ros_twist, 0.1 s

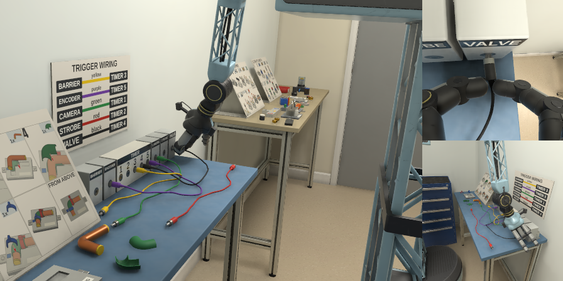R 599 -559 899, 47 -18 -86, -15 -98 12, 5, tips 0 -18 158, 30 123 159, 0 10 159, -30 120 161. Camera 47 921 1350, 28 -93 -25, -95 -30 6

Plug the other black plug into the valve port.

twist: {linear: {x: 0.024, y: 0.000, z: 0.002}, angular: {x: 0.00, y: 0.00, z: 0.00}}
gripper: {position: 0.000}
thumb: {thumb_x: 0.000, thumb_y: 0.000, thumb_z: 0.000}
index: {index_x: 0.000, index_y: 0.000, index_z: 0.000}
middle: {middle_x: 0.000, middle_y: 0.000, middle_z: 0.000}
ring: {ring_x: 0.000, ring_y: -0.039, ring_z: 0.026}
